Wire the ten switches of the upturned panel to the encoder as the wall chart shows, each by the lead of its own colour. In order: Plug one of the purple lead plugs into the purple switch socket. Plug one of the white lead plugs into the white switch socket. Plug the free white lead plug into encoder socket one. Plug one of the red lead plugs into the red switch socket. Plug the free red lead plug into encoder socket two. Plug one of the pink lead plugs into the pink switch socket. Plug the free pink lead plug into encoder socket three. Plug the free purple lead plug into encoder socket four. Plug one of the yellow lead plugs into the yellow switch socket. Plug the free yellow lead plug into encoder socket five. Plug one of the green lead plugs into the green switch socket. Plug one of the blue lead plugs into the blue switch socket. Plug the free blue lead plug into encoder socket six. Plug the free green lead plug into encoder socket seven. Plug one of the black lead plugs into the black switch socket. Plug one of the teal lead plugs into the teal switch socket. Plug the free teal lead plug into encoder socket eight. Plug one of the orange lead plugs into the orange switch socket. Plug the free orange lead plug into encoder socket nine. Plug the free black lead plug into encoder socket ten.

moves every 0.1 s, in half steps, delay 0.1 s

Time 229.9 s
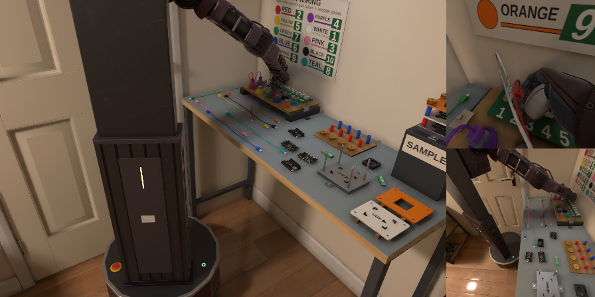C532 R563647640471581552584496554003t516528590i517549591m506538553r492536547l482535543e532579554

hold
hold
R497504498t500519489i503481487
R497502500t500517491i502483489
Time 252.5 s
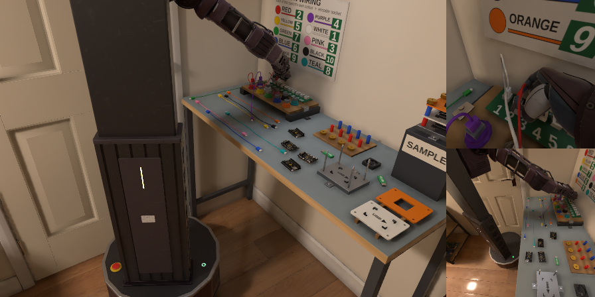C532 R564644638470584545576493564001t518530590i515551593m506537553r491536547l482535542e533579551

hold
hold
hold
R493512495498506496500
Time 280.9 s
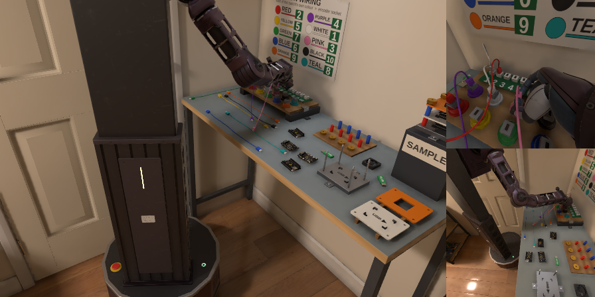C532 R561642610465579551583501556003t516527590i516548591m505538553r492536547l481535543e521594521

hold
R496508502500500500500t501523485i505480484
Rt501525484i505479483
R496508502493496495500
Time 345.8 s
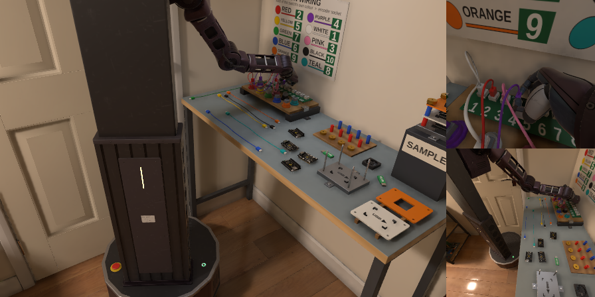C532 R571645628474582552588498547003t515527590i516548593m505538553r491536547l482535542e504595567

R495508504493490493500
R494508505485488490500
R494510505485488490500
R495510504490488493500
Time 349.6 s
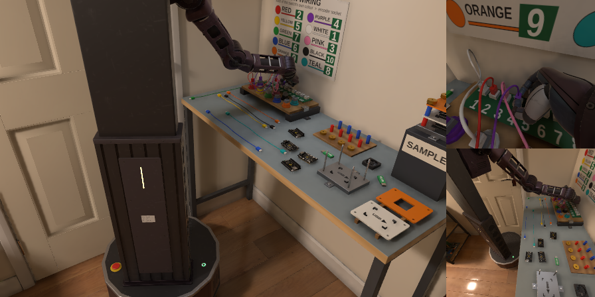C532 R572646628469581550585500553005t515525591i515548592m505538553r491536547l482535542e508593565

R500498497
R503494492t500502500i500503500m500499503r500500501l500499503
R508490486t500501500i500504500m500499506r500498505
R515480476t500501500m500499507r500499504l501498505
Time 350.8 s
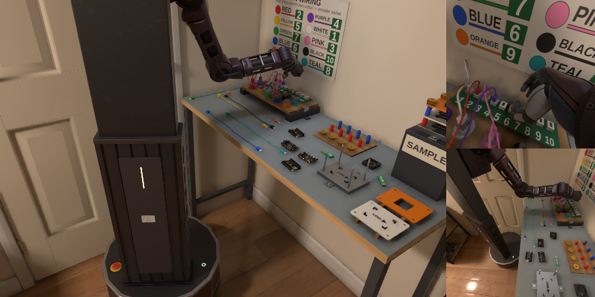C532 R573628611495587550582475552011t515523591i514557591m505536562r492533555l482532549e494604556

R463444466491488447500
R463450476491484447500
R461456482490482449500
R459462488489478450500
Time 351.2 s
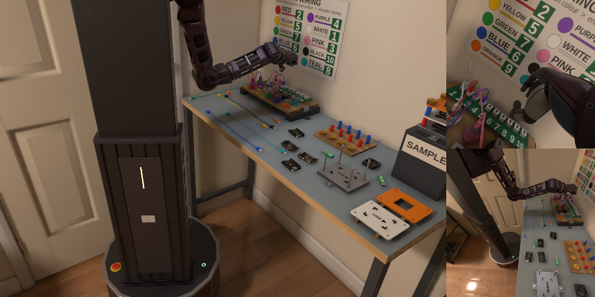C532 R568617603525586545564451559011t515523591i514557591m505536562r492534555l482533550e483609547

R460466494489476453500
R460470501489474453500
R459474506487472452500
R460478508488472455500
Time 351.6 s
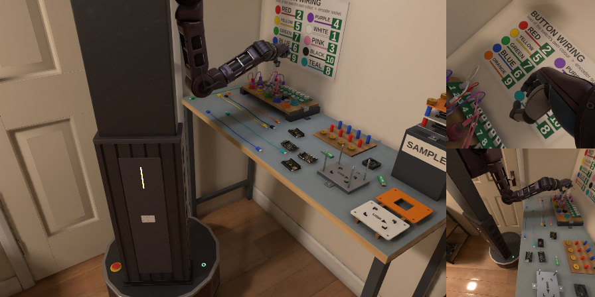C532 R561609602546577544534439571011t515523591i514557591m505536562r492534555l482533550e479611536

R459480510487470456500
R458482512486468458500e527492434
R458486514484468460500e537488433
R458490514483466461500e543486440
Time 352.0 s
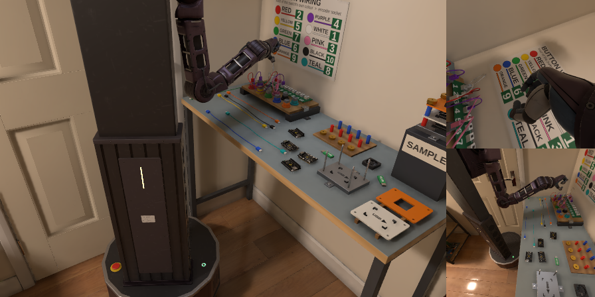C532 R553605603559565548499441581011t515523591i514557591m505536562r492534555l482533550e481610523

R456494518483464461500e548482446
R455496519484464464500e552478454
R455498522484462464500
R452504523483460466500
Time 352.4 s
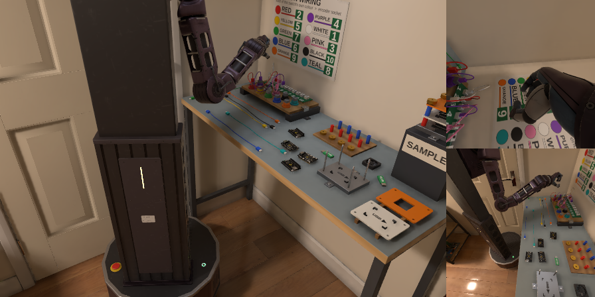C532 R545603607563555555465456583011t515523591i514557591m505536562r492534555l482533550e490607512

R452508523481458467500
R451512524481458472500
R448516525480456473500
R447524526480454476500
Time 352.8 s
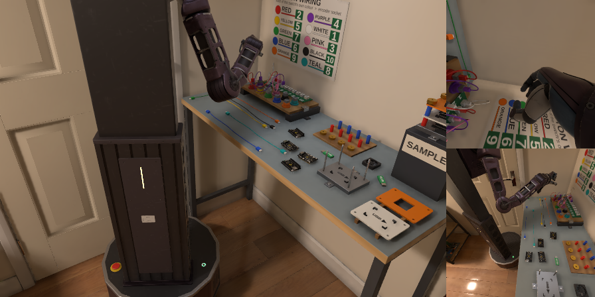C532 R535604612558548566435477573011t515523591i514557591m505536562r492534555l482533550e502601507

R446530528481452479500e577460513
R443536528480452483500e576460524
R444544527479452488500e568464536
R444552527480448491500e557470548
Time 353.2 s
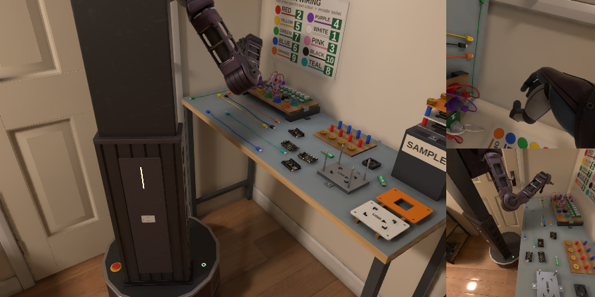C532 R524610617542550576413497550011t515523591i514557591m505536562r492534555l482533550e516594509

R444556527482448495500e546478557
R445564525485448497500e528490564
R445572525486448500500e510504573
R447578523488446504500
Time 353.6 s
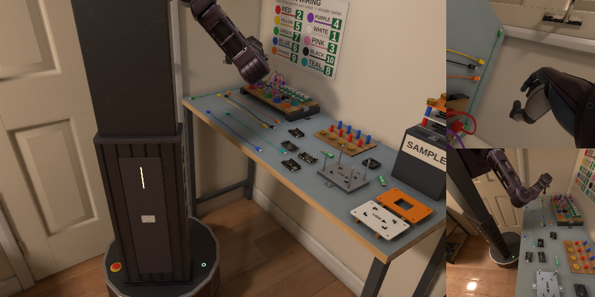C532 R512622623517558579402507516011t515523591i514557591m505536562r492534555l482533550e525590520

R448582522489446505500
R455582519493452507500
R463578518495458507500
R469570512497468505500
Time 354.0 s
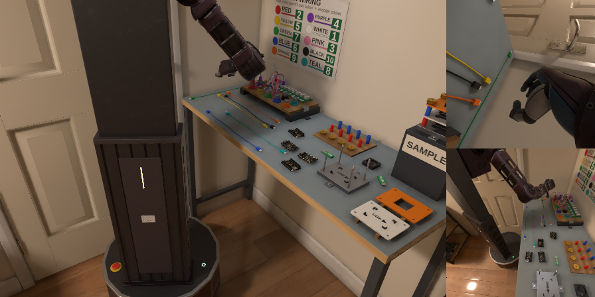C532 R502638627487564576402504480011t515523591i514557591m505536562r492534555l482533550e522593537

R477562508498478503500
R486554502499488502500e480502545
R493544500e488500531
R497524500
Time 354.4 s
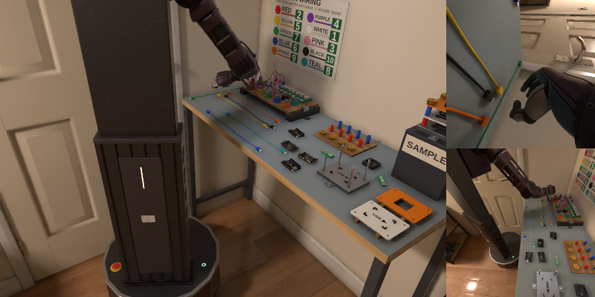C532 R496652629471564571407500463011t515523591i514557591m505536562r492534555l482533550e516595550

hold
R498500499
hold
hold
R490512510
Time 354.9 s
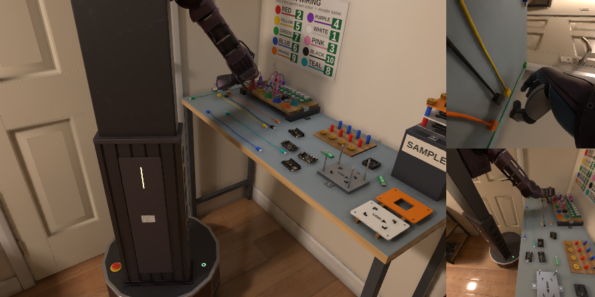C532 R496655629472564571407500463011t515523591i514557591m505536562r492534555l482533550e515595551

R482522519498500499500
R483526517
R494522505
R502514494
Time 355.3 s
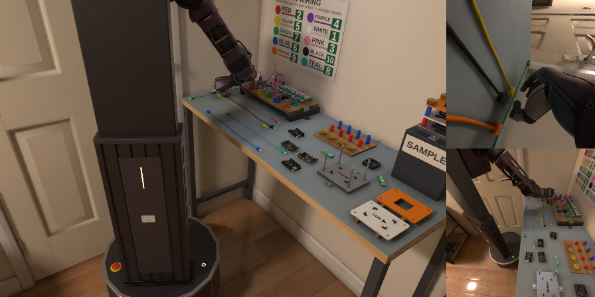C532 R494659632472565571407500463011t515523591i514557591m505536562r492534555l482533550e512596556

R508506486
R510500483
R507498483
R501500488
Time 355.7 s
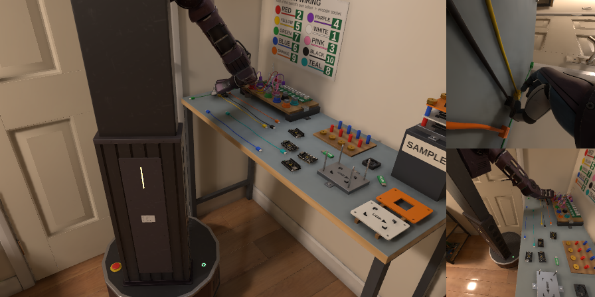C532 R495661630472565571407500463011t515523591i514557591m505536562r492534555l482533550e512596556

R495500494
R492500494
R492500494
R493500495
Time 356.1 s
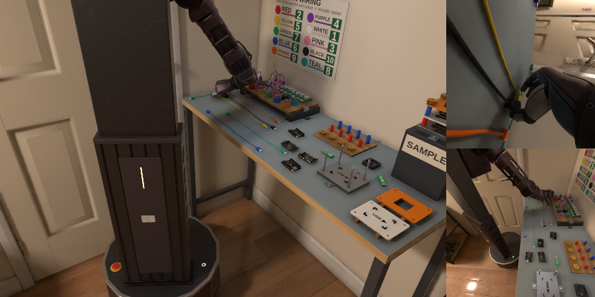C532 R495661628472565571407500463011t515523591i514557591m505536562r492534555l482533550e512596553

R494500498
R496502499
R498506499
hold
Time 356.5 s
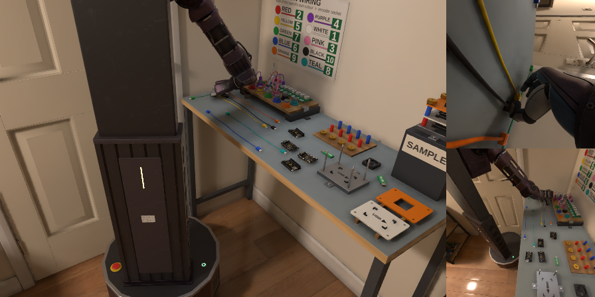C532 R494661627472565571407500463011t515523591i514557591m505536562r492534555l482533550e512597553

R498504499i500499500
hold
Rt501505500i500496501
hold
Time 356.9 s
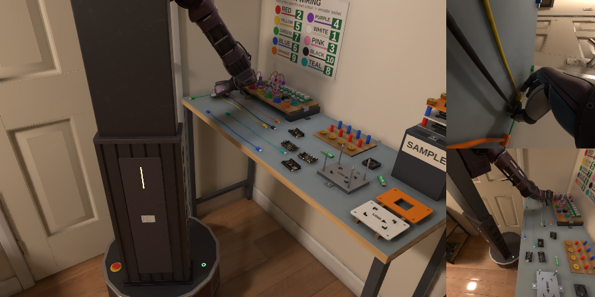C532 R494662627472565571407500463011t513523591i514557591m505536562r492534555l482533550e512597553

Ri500495500
Ri501495500
Ri501494500
Rt501496500
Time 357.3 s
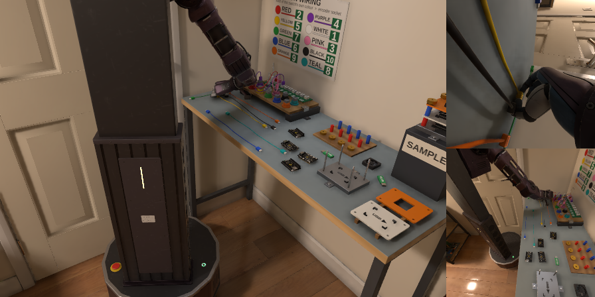C532 R494661627472565571407500463005t514527591i515554592m505536562r492534555l482533550e512597553

hold
Rt501504497i501493496m500500499r500500499l500500499
Rt502514494i503487492m500500498r500500497l500500498
Rt503519490i504483488m500500497l501500498
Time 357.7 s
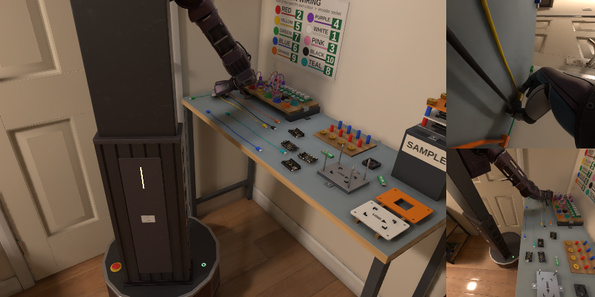C532 R494661627472565571407500463006t514525590i515550592m505536562r492534555l482533550e512597553

Rt502516492i503485490l501500498
Rt502516492i502484490m500500497r500500498l501500498
Rr500500498
Rt502516491m500500497r500500498l500500498
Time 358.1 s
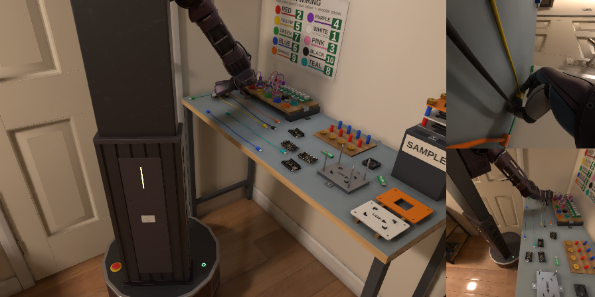C532 R494661627472565571407500463002t515528590i515550591m505536559r492534552l483533547e512597553

Rr500500498l500500498
R500500500499502502500
R502490497498508506500m500500498r500500498l500501498
R507476493496514512500
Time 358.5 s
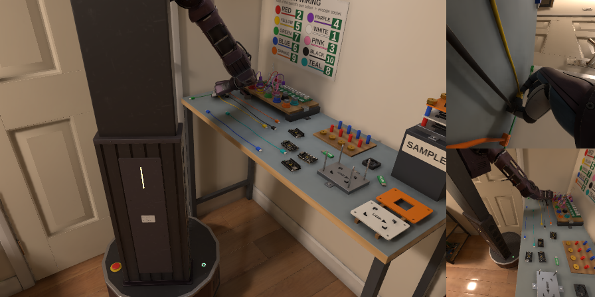C532 R495661627472565571407500463002t515528590i515550592m505536556r492534550l482533545e512597553

R518462486494524523500t502514492i504485490m500500498r500501498
R527456480491532530500t501509495i502489493m500501498l500501499
R536452474490536535500t501507497i502491495
R540450472488538538500t500509496i502489494r500501499l500501499
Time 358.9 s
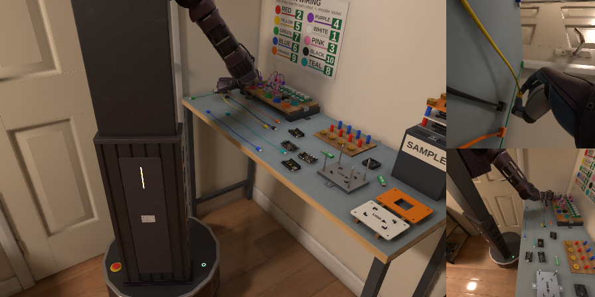C532 R498655625474564572404485478002t515528590i515550592m505537553r492534548l482534544e515597545

R541452470488540538500t501511494i503488492
R544454470488540538500t501513493i503486491
R544456470488540541500t502514492i504485490r499501500e498502437
R541458470488540541500t502516491i504483489
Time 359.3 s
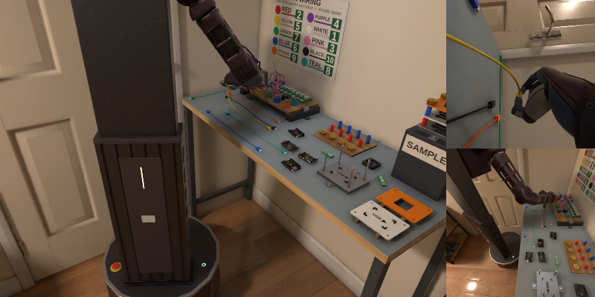C532 R507646619477564573409460507003t515528590i515549592m505537553r492535547l482535543e518596532

R538462471487542540500
R536464474488540538500t502518490i504482488
R532466476488540538500
R529468479488542538500
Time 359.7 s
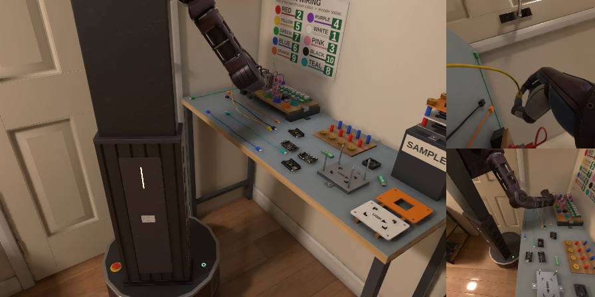C532 R515638613480565573428439534003t515528590i515549592m505537553r491536547l482535543e517596520

R524474483486542537500
R522476486486542537500
R520480489486540537500
R519482491486540537500t501516491i503483489
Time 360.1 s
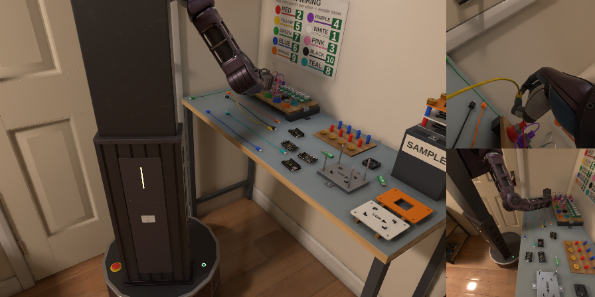C532 R521632609483568572459429557003t515528590i515549592m505537553r491536547l482535543e515595510

R516486494486540537500t501515492i503484490
R516490494486540537500t500510495i502489493m500501499r500501499
R518496498486540537500t501509496m500501500
R519498501485538538500t501508496i501491494
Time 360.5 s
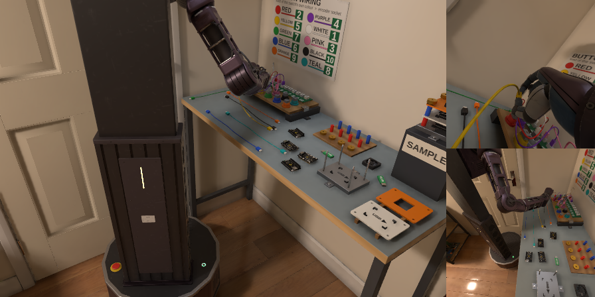C532 R525629608485571569496430571003t514528590i516549592m505538552r491536547l482535543e514593503

R521500505484538540500
R525504506484536540500
R530508506484536540500t501510495i502489493
R534510507483534542500t501508497i502491495
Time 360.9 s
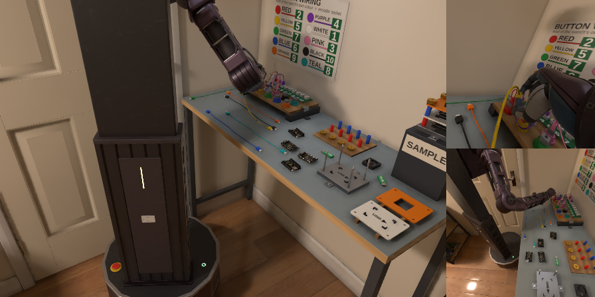C532 R530630608482573566534442574003t514528590i515549592m505538552r491537547l482535543e518590501

R536512508481534541500t501510495i502489493
R536514511481532541500t501509496i502490494
R538518512481532541500t501510495i502489493
R540520513479532539500t502512494i503488492
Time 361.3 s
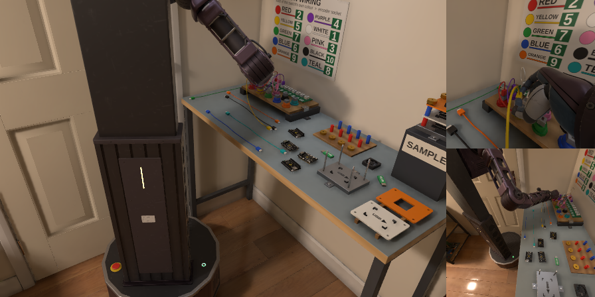C532 R537632609475575561565466568003t514528590i515549592m505538552r491537547l482535543e526584505

R534520514482528536500t502514493i503486491e548458546
R525520513484524530500t502516492i503485490e539464545
R518522513488516521500t502518490i504483488e524482539
R509522511491510513500t502517491i503484489
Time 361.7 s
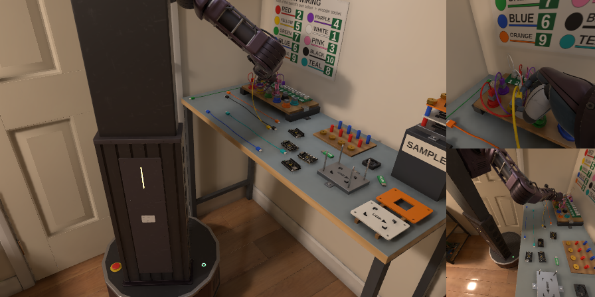C532 R544637612468575558583493556003t515528590i515549592m505538553r491537547l482535543e535576513

R503512510t502515492i503485490
R499504504499502502500t502510495i502489494
Rt501509496i501491495
hold
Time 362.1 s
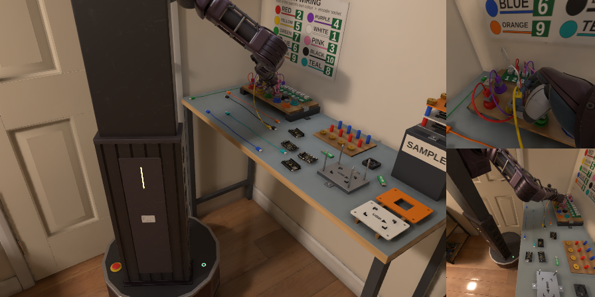C532 R545640613466575556586500552003t514528590i516549592m505538553r491537547l482535543e536576517

hold
hold
hold
R496500502
